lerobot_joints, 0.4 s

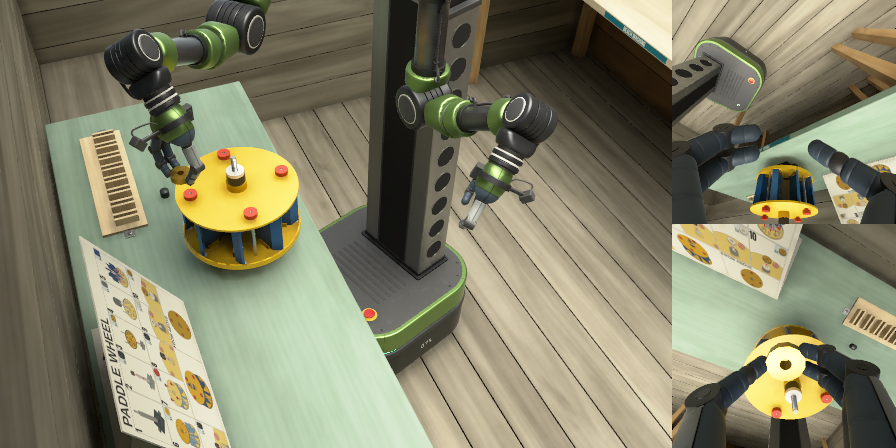R joints -26 50 66 38 -102 117, 644 122 313, 1 -2 -100, 20 -98 2, 31, tips 0 -24 144, 12 24 146, -12 25 146. L joints 80 -8 132 43 -103 155, 232 479 203, 18 -30 -94, 87 50 1, 45, tips 0 32 129, 12 -30 130, -12 -31 131. Torso joints 669. Base. Camera 1086 1108 1230, -45 -54 -71, -77 64 -1
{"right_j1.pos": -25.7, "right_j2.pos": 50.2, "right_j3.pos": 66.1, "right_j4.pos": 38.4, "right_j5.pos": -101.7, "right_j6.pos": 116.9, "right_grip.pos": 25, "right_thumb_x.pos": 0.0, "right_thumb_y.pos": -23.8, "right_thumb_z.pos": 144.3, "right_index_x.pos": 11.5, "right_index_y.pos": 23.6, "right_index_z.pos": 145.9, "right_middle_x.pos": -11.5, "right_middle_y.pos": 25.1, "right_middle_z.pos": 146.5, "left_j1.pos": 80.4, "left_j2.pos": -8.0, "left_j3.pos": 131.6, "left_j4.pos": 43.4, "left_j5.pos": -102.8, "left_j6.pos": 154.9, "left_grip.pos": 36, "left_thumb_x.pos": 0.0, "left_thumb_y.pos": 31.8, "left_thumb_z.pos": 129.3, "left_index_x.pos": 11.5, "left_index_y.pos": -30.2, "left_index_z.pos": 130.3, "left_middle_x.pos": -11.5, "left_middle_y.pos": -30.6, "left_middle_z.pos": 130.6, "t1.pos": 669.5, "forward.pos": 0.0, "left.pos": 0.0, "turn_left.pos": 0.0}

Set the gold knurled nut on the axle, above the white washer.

{"right_j1.pos": -25.6, "right_j2.pos": 50.9, "right_j3.pos": 64.5, "right_j4.pos": 38.3, "right_j5.pos": -101.1, "right_j6.pos": 116.4, "right_grip.pos": 13, "right_thumb_x.pos": 0.0, "right_thumb_y.pos": -4.9, "right_thumb_z.pos": 137.4, "right_index_x.pos": 11.5, "right_index_y.pos": 9.1, "right_index_z.pos": 141.0, "right_middle_x.pos": -11.5, "right_middle_y.pos": 7.4, "right_middle_z.pos": 140.6, "left_j1.pos": 79.7, "left_j2.pos": -7.7, "left_j3.pos": 131.1, "left_j4.pos": 42.9, "left_j5.pos": -102.3, "left_j6.pos": 155.2, "left_grip.pos": 36, "left_thumb_x.pos": 0.0, "left_thumb_y.pos": 32.8, "left_thumb_z.pos": 129.5, "left_index_x.pos": 11.5, "left_index_y.pos": -30.0, "left_index_z.pos": 130.2, "left_middle_x.pos": -11.5, "left_middle_y.pos": -30.9, "left_middle_z.pos": 130.7, "t1.pos": 669.5, "forward.pos": -100.8, "left.pos": -24.2, "turn_left.pos": 0.1}
